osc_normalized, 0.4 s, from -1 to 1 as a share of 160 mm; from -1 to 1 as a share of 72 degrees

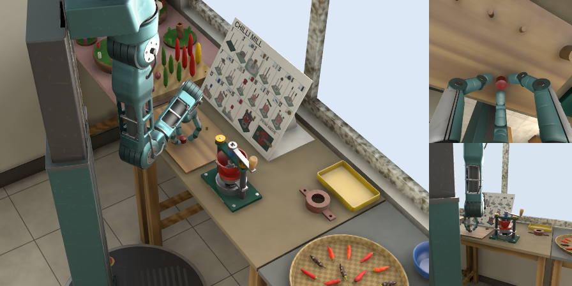R 219 254 31, 0 0 -100, 28 -96 0, 35, tips 0 -26 153, 22 13 152, -22 13 152. Base. Camera 38 -1448 1590, 12 72 -68, 99 -17 0

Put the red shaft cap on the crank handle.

[0.004, -0.009, -0.018, 0.000, 0.000, 0.000, 0.63, 0.000, 0.037, 0.000, -0.019, -0.014, 0.007, 0.021, -0.013, 0.006, 0.000, 0.000, 0.000]
